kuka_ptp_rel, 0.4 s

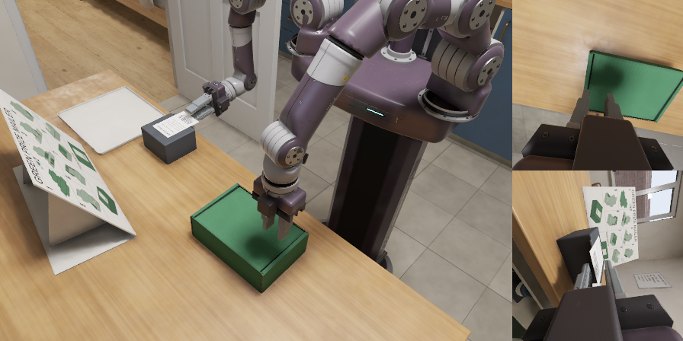R joints 89 55 73 58 -87 -82 -96, 287 -435 902, 99 -2 -14, 14 -1 99, 27. L joints -17 37 32 78 0 33 18, 475 63 959, 0 1 -100, 2 -100 -1, 30. Torso joints 816. Base. Camera 906 386 1617, -55 -49 -68, -69 73 3

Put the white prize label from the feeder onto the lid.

R: PTP_REL {A1 -0.09, A2 0.03, A3 -0.06, A4 -0.04, A5 0.01, A6 0.02, A7 0.10}
R: GRIP(6.4)
